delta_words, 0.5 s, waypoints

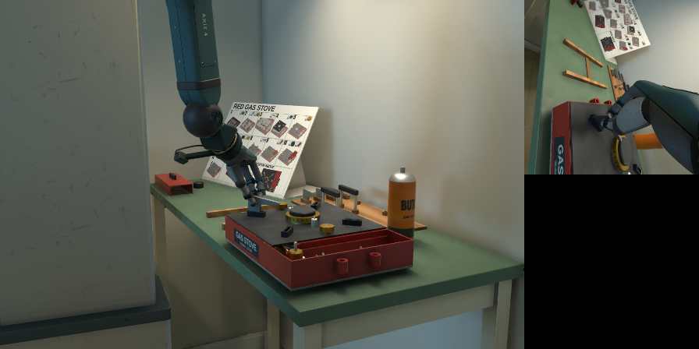R -21 277 1147, 32 95 1, 35 -13 93, 0, tips 17 38 124, 17 52 125, 4 52 125. Base. Camera 383, 0 19 98, 100 1 0

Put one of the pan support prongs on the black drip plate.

R down 9 tipaway 0 open 1t506524490i502486494m500494497 B500500500
